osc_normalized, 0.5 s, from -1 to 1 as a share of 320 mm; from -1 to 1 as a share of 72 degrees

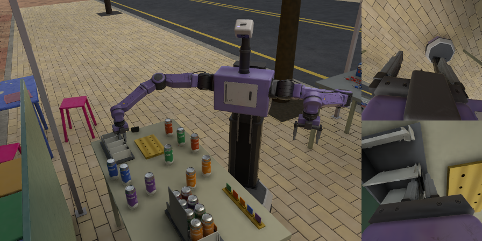R 438 -679 44, 0 0 -100, -77 64 0, 21. L 351 390 230, 0 0 -100, 0 -100 0, 94. Base. Camera 1693 349 1057, -78 -38 -49, -40 91 -6

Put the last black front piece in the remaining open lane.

[0.001, 0.000, 0.116, 0.000, 0.000, 0.000, 0.56, 0.000, 0.000, 0.000, 0.000, 0.000, 0.000, -1.00, 0.000, 0.000, 0.000]
